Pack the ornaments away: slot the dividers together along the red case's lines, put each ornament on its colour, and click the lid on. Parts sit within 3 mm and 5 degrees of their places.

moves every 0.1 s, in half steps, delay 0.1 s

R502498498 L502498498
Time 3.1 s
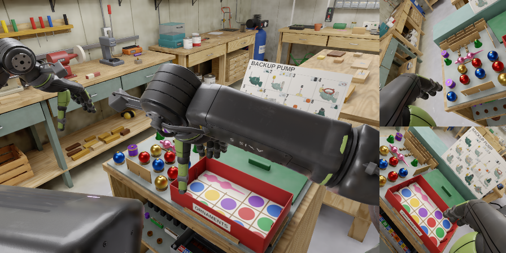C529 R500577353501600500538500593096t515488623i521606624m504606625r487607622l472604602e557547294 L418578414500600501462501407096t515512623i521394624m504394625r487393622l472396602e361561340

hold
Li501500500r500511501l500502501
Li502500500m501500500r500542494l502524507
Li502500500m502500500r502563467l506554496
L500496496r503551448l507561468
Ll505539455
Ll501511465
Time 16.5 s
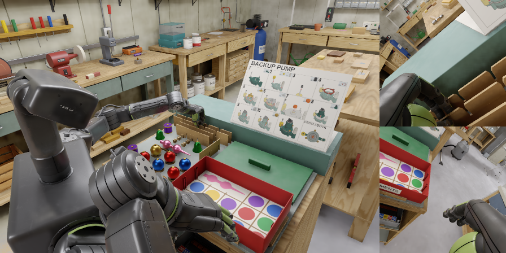C529 R499600328501600500587500549096t515488623i521606624m504606625r487607622l472604602e502588254 L505648528512598515438519424003t515462625i524444626m506444626r490459566l479461560e410618489

L498482500t500497499i500502499m500501499
L498454500t501491496i499504498m500503497r500500499l500500499
L500424496t502484493i498506497m500506496r500500497l500500497
L502402490t502483493i498507497m499507496
L509410466498500502500m499508497r500500497l501500497e524464501
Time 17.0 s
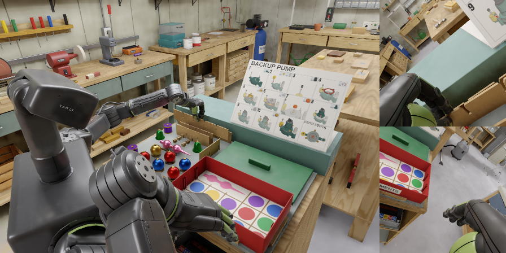C529 R499600329501600499587500549096t515488623i521606624m504606625r487607622l472604602e502588254 L505637527512598515439519424000t515459624i524446625m507446625r490459564l479461558e411616489

L515434432i498508497r500500497l501499497e528472499
L522464406500500504500e528482497
L524482398500500504500r500500497l500500498e538492493
L524492394498500504500m500507496l500500498e540498491
L524496394r500499497l500500498
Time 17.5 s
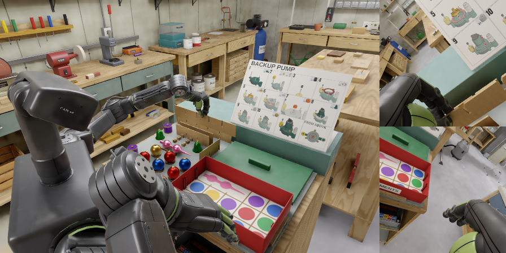C529 R499600328501600499587500549096t515488623i521606624m504606625r487607622l472604602e502588254 L511625507510599514438517423000t515459624i523446625m506446625r491460560l479460554e419610489

L524500394498500504500
L524500394
L524498394498500504500r499499499l500499499
L524498394498500504500
L524496394498500504500e567490467
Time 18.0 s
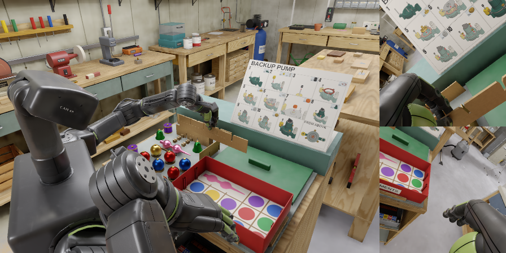C529 R499600328501600500587500549096t515488623i521606624m504606625r487607622l472604602e502588254 L518625478507599512438514423000t515459624i523446625m506446625r490458557l479460552e433610484

L524498396r500499499l500499499e565474465
Re500500502 L524498398498500504500e557456465
L522498396498500504500e557444459
L522496396498500504500e555436453
L524500398e551432447
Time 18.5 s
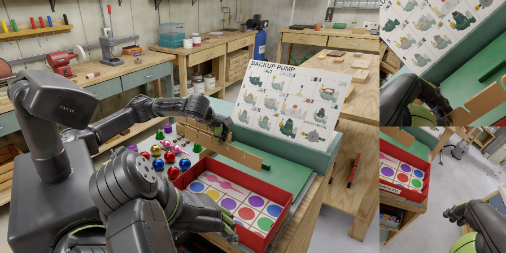C529 R499600328501600500587500549096t515488623i521606624m504606625r487607622l472604602e502588254 L525625449504599510437511423000t515459624i523446625m506446625r490457556l478458551e450601474

L524500398498500502500e549428437
L522498398498500502500e548430429
L520500406498500504500e542440427
L518504420e533452433
L511504444e525476451
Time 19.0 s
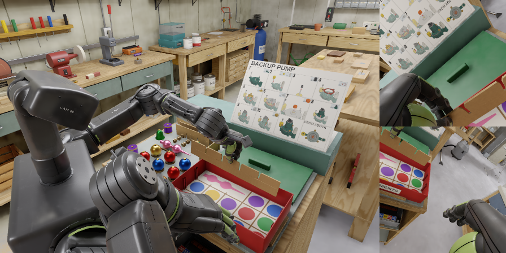C529 R499600328501600500587500549096t515488623i521606624m504606625r487607622l472604602e502588254 L532626422501600509437508423000t515459624i523446625m506446625r490457556l478458551e463584457

L503500476
L498498496
hold
hold
hold
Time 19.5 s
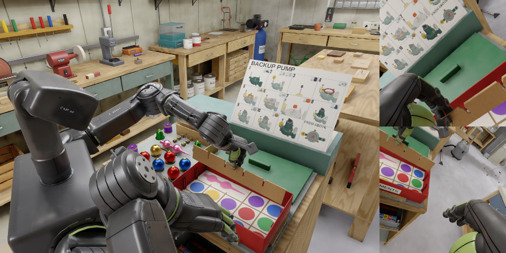C529 R499600328501600500587500549096t515488623i521606624m504606625r487607622l472604602e503587254 L533626417501600509437507423000t515459624i523446625m506446625r490457556l478458551e466580451

L500496498500502494500
L502496496498504490500
L500502498
L498512502
L498518502
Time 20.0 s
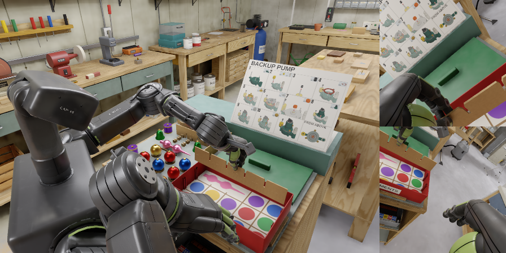C529 R499600328501600500587500549096t515488623i521606624m504606625r487607622l472604602e503588254 L534627416505600508436510424000t515459624i523446625m506446625r490457556l478458551e465581452

L500520500
L502512496
L504506494
L502502496500500498500
L498504500498500496500
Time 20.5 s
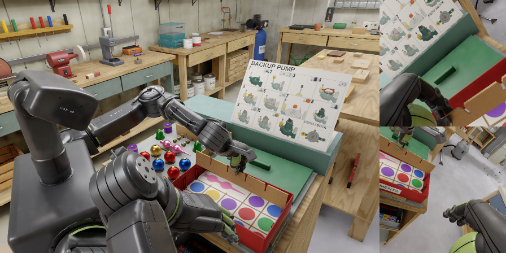C529 R499600328501600500587500549096t515488623i521606624m504606625r487607622l472604602e503588254 L535631416505600508436510424000t515459624i523446625m506446625r490457556l478458551e466583452

L496510502496500496500
L496516502496500496500
L496522502
L496528502498502498500
L498536502
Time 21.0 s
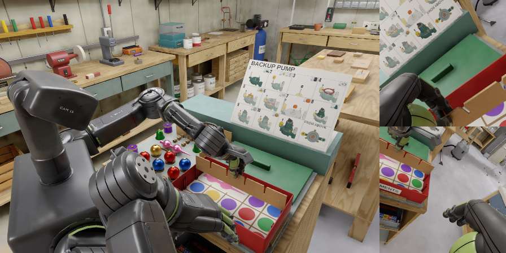C529 R499600328501600500587500549096t515488623i521606624m504606625r487607622l472604602e502588254 L534635416508599506436510424000t515459624i523446625m506446625r490457556l478458551e466586453

L498540502e504514500
L498540500
L498534500
L498526500
L496518500
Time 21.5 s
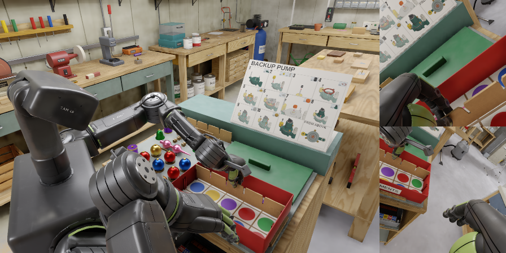C529 R499600328501600500587500549096t515488623i521606624m504606625r487607622l472604602e502588254 L535645416509599506436510424000t515459624i523446625m506446625r490457556l478458551e467590454

L498508500
L498502502
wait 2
Lt501492498i499504499m500503499
Lt499500500i500501500m500501500
Lt500502500i500498500m500498500
Lt500504500i500496500m500496500
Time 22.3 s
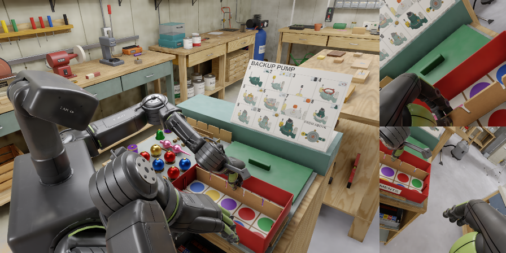C529 R499600328501600500587500549096t515488623i521606624m504606625r487607622l472604602e503588254 L534647416509599505436510424000t515460624i523446626m507446625r490457556l478458551e467592454

Lt500504500i500495500m500495500
Lt500503500
Lt500502500r500500503l500501504
Lt500502500i500499500m500499500r500501504l500501503
L498480500m500499500r500502507l501502506
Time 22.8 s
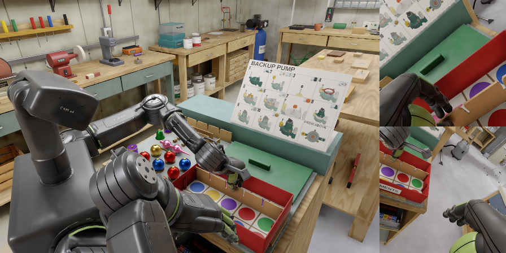C529 R499600328501600500587500549096t515488623i521606624m504606625r487607622l472604602e503588254 L534647416509599505436510424009t515465624i523441626m507441625r490457557l478459552e467592454

L498454500r500501504l500501503
L494436518502498498500r500499503l500500503
L485434550504498496500r500500502l500500502
L478448580506500496500e453470549
L476470598508500494500e443480559
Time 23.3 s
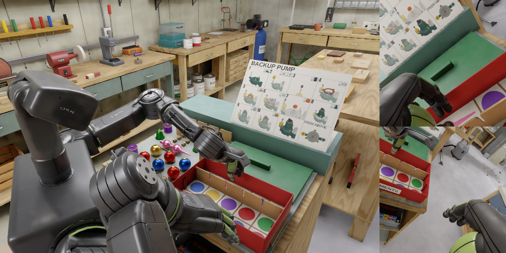C529 R499600328501600500587500549096t515488623i521606624m504606625r487607622l472604602e503588254 L534636420510599507437512424011t515466624i523440625m507440625r490458563l478460558e464587457

L474486601508500494500r500500502l501500501
L474494603508500494500r500500502
L476498604508500494500r500501501
L476500602508500494500e435508549
L476500602508498494500e433508545
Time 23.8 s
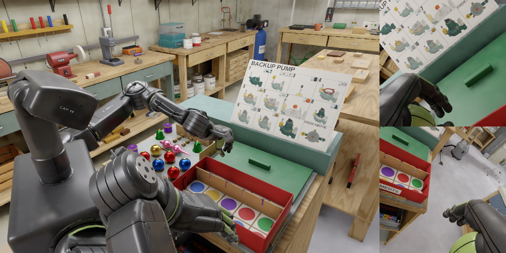C529 R499600328501600500587500549096t515488623i521606624m504606625r487607622l472604602e502588254 L528632448515598515437521425011t515466624i523440625m507440625r490459566l479460559e447586473

L474498603508498492500e431510541
L474500603508500492500e431514537
L476500604508500494500e431514533
L476500604508500494500e435516527
L476500604508498494500e435520525
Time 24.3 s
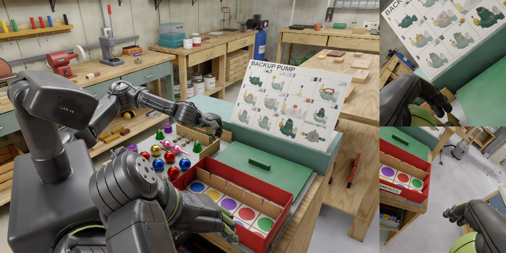C529 R499600328501600500587500549096t515488623i521606624m504606625r487607622l472604602e502588254 L522632476521595522439531427011t515466624i523440625m507440625r490460566l479460559e429589484

L476498602508498492500e442518519
L476498602508500492500e444516515
L476498604508500492500e446518513
L476500604508500492500e454516509
L478502604508500492500
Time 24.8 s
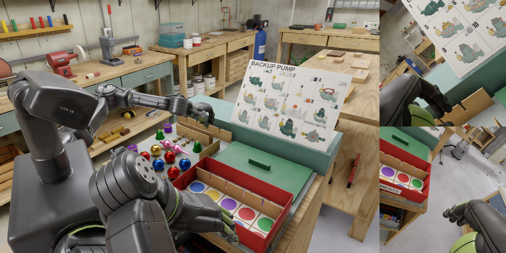C529 R499600328501600500587500549096t515488623i521606624m504606625r487607622l472604602e502588254 L516632504526592530442540429011t515466624i523440625m507440625r490460566l479460559e413594489

L478508602508500494500
L480518590508498494500
L485534568506498494500
L489532542504500496500
L496516518
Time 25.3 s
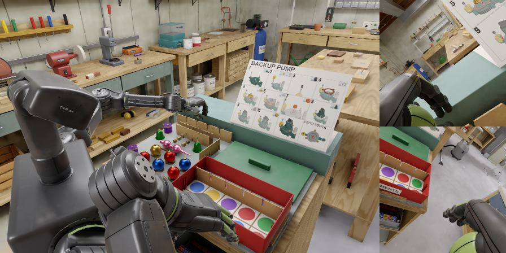C529 R499600329501600500587500549096t515488623i521606624m504606625r487607622l472604602e502588254 L510637529530588536445547431012t515466624i523440625m507440625r490460566l479460559e405599490

hold
hold
hold
hold
hold
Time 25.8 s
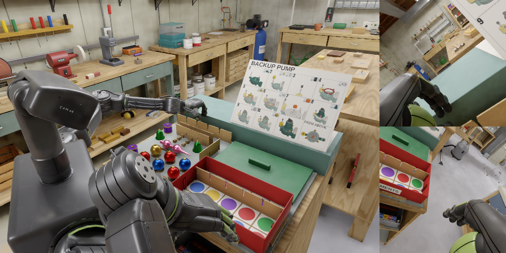C529 R499600328501600500587500549096t515488623i521606624m504606625r487607622l472604602e502588254 L510639532531588537445548432012t515466624i523440625m507440625r490460566l479460559e405600490

L500496498
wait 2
L498498498
hold
L498502500
L498522500
L498540500e504506500
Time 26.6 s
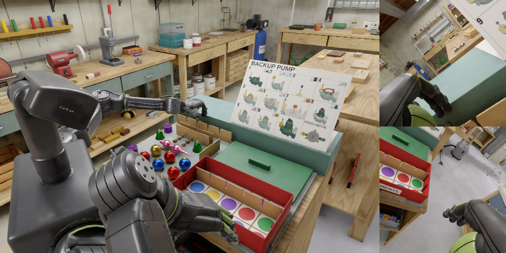C529 R499600328501600500587500549096t515488623i521606624m504606625r487607622l472604602e502588254 L510640532531588537445548432012t515466624i523440625m507440625r490460566l479460559e405600490

L500544500e506508500
L500534498
L498520498
hold
hold
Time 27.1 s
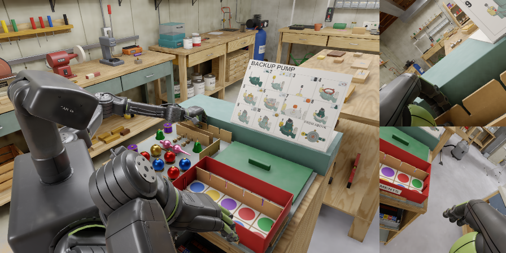C529 R499600329501600499587500549096t515488623i521606624m504606625r487607622l472604602e502588254 L510649532531588537445548432012t515466624i523440625m507440625r490460566l479460559e406603490

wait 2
Lt500495500i500505500m500505500
hold
Lt500495500i500506500m500505500
Lt500496500i500506500m500505500
Lt501500500i500504500m500503500
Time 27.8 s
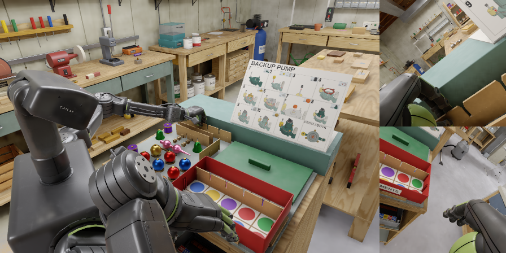C529 R499600328501600500587500549096t515488623i521606624m504606625r487607622l472604602e502588254 L510649532531588537445548432003t515462624i524445626m507444625r490460566l479460559e406603490

Lt501493497i499503498m499502498
Lt502486495i498505497m499504497r500500497l500500498
Lt502481492i498507496m499506496
L500482500t502484494r500500497l501500497
L500456500r500500497
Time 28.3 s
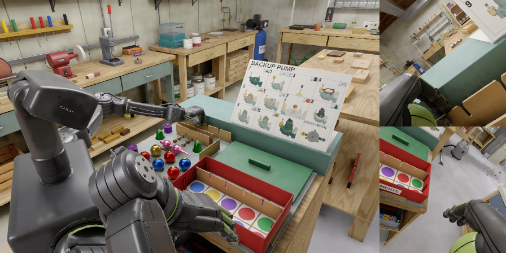C529 R499600328501600500587500549096t515488623i521606624m504606625r487607622l472604602e502588254 L510649532531588537445548432000t515460624i523446625m506446625r490460564l479460558e406603490

L500426498i498508497m500507497r500500497l501500498
L500406496r500500497l500500498
L503408476500500502500r500500497l500500498
L505430442496500504500e506468496
L508456412494500506500i499508497m499506497r500499498l500499498e516466494
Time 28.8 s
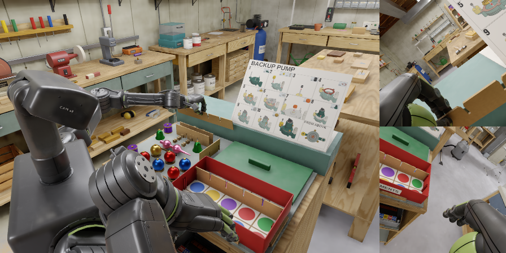C529 R499600329501600499587500549096t515488623i521606624m504606625r487607622l472604602e502588254 L510631530531588537445548432000t515460624i523447625m507447624r491460560l479460554e405597490

L510476400494500508500
L510488398494498508500
L510494396492498508500t501485494r499499499l500499499
L510498398492500508500
L510498400494500508500e544478489
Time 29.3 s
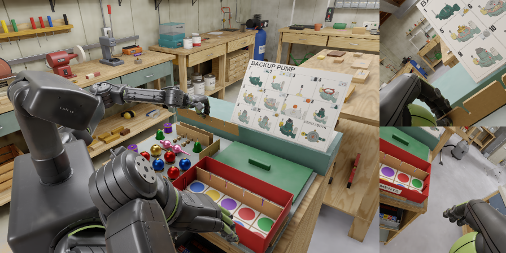C529 R499600328501600499587500549096t515488623i521606624m504606625r487607622l472604602e502588254 L513624504525592531443540429000t515460624i524447625m507447624r490459558l479459552e411591489

L508498398494500508500r500499499l500499499e548472485
L508498398494500508500e552476483
L510498396492500506500e558480479
L510498398492500506500e563478473
L510496400492500508500e563478469
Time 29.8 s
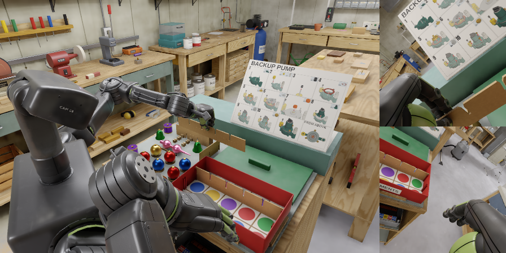C529 R499600328501600500587500549096t515488623i521606624m504606625r487607622l472604602e502588254 L516625476520595525440532426000t515460624i524447625m507447624r490458556l478458551e424585484

L510496400494500508500e567478463
L510498398494500508500
L510498398492500506500
L508498398492500506500
L508498400494500508500e565484445
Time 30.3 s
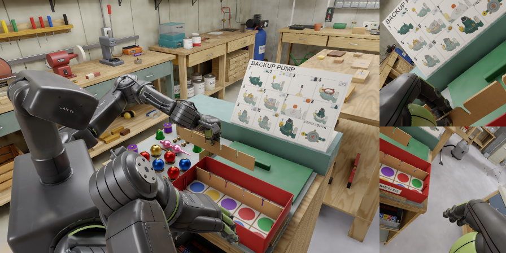C529 R499600328501600500587500549096t515488623i521606624m504606625r487607622l472604602e502588254 L519625448513597518439523424000t515460624i524447625m507447624r490458556l478458551e442580475

L510498400494500508500e559470435
L510496400492498506500e554464429
L510498402492498506500e551476431
L508500402492500506500e548476425
L508504410494500506500e538474427
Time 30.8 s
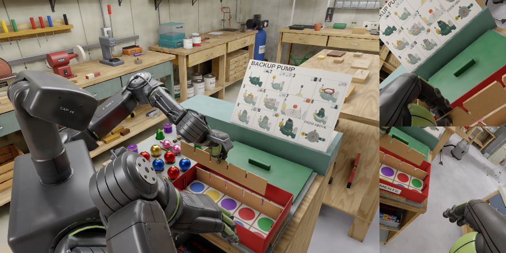C529 R499600328501600500587500549096t515488623i521606624m504606625r487607622l472604602e502588254 L522625420507599512438513423000t515460624i524447625m507447624r490458556l478458551e458574457

L508506422494500504500e533486437
L503506448e523498458
L500504478498500502500
L498500498
hold
